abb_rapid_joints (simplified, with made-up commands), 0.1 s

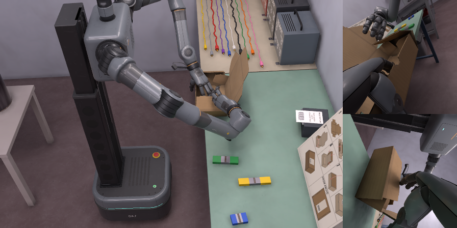R joints 61 52 -101 62 5 81 -14, 551 -112 903, 30 86 -42, -86 43 26, 96, tips 17 -11 121, 29 108 122, 6 111 121, -18 108 121. L joints 71 60 -119 112 -27 -16 109, 426 38 809, 2 -13 -99, -59 80 -12, 96, tips 17 19 118, 29 -109 122, 6 -112 122, -18 -112 119. Torso joints 683. Base. Camera 406 -1509 2181, -6 72 -69, 100 1 -7
T_ROB_R: MoveAbsJ [60.9,52.4,-101.4,62.0,4.6,80.7,-14.5], v10, fine, tool0;
T_ROB_R: g_MoveTo 96.0;
T_ROB_R: Set_thumb [17.3,-11.4,120.9];
T_ROB_R: Set_index [29.3,107.8,121.6];
T_ROB_R: Set_middle [5.6,110.7,121.3];
T_ROB_R: Set_ring [-18.1,108.4,120.7];
T_ROB_L: MoveAbsJ [70.8,59.6,-118.5,112.1,-26.6,-15.7,109.1], v10, fine, tool0;
T_ROB_L: g_MoveTo 96.0;
T_ROB_L: Set_thumb [16.6,19.2,118.5];
T_ROB_L: Set_index [29.4,-109.5,122.1];
T_ROB_L: Set_middle [5.6,-111.8,122.2];
T_ROB_L: Set_ring [-18.5,-111.8,118.8];
Set_torso [683.3];
Set_base [0.0,0.0,0.0];

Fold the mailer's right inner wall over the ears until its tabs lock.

T_ROB_R: MoveAbsJ [60.7,53.4,-101.2,63.8,4.4,79.4,-14.5], v80, fine, tool0;
T_ROB_R: Set_thumb [17.3,-8.7,121.7];
T_ROB_R: Set_index [29.4,105.8,122.3];
T_ROB_R: Set_middle [5.6,109.8,121.9];
T_ROB_R: Set_ring [-18.1,106.4,121.5];
T_ROB_L: MoveAbsJ [73.2,57.7,-121.3,111.1,-23.4,-14.5,109.0], v150, fine, tool0;
T_ROB_L: Set_thumb [16.2,19.5,118.6];
T_ROB_L: Set_index [29.3,-111.2,120.5];
T_ROB_L: Set_middle [5.6,-96.7,125.4];
T_ROB_L: Set_ring [-18.2,-111.1,118.1];
